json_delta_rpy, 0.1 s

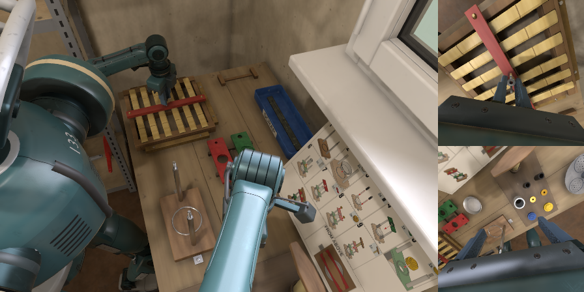R 416 -18 272, 0 0 -100, 0 -100 0, 110. L 171 532 73, 0 0 -100, 37 93 0, 17. Base. Camera 364 -245 845, 0 60 -80, 100 2 1

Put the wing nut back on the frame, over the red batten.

{"left": {"position": {"x": 0.7, "y": -0.5, "z": -2.8}, "grip": 0.00}}
